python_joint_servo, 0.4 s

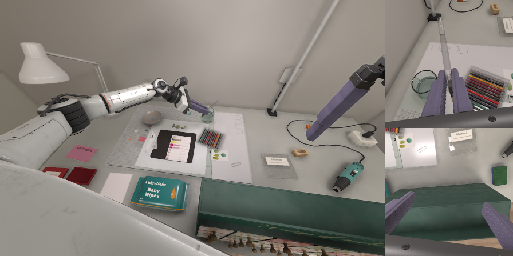R joints 123 47 -95 108 -63 101 -117, 390 -201 399, 0 0 -100, 0 -100 0, 128. L joints 61 40 -72 66 -66 41 -58, 658 152 144, 43 -68 -60, -85 -52 -1, 11. Torso joints 396. Base. Head 21 49. Camera 143 28 612, 62 24 -75, 36 -93 0
right.servo_j([2.139, 0.816, -1.653, 1.887, -1.094, 1.765, -2.039])
right.gripper.move(0.128)
left.servo_j([1.072, 0.706, -1.255, 1.151, -1.156, 0.717, -1.016])
left.gripper.move(0.011)
torso.move(0.396)
base.move(0.000, 0.000, 0.000)
head.move(0.365, 0.851)

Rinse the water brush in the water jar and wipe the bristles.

right.servo_j([2.139, 0.817, -1.652, 1.887, -1.093, 1.765, -2.038])
left.servo_j([1.089, 0.482, -1.156, 0.806, -1.099, 0.667, -1.126])
left.gripper.move(0.009)
